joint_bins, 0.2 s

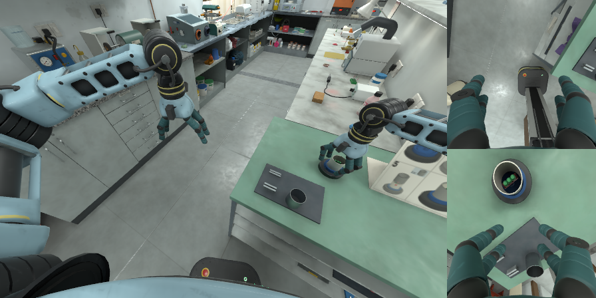R joints 110 63 -119 94 -82 78 1, 492 -353 129, 0 0 -100, -89 -46 0, 54, tips 19 -35 131, 19 35 131, -19 35 131, -19 -35 131. L joints 100 46 -83 105 -79 102 -30, 450 169 258, 0 0 -100, 0 -100 0, 112, tips 19 66 131, 19 -66 131, -19 -66 131, -19 66 131. Torso joints 731. Base. Camera 131 8 577, 65 8 -76, 12 -99 0

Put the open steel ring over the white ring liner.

131 133 128 162 122 128 158 123 128 128 128 128 128 128 128 128 128 128 128 128 128 128 128 128 128 128 128 255 128 128 128 128 128 128 128 128 128 128 128 128 128 128 128 128
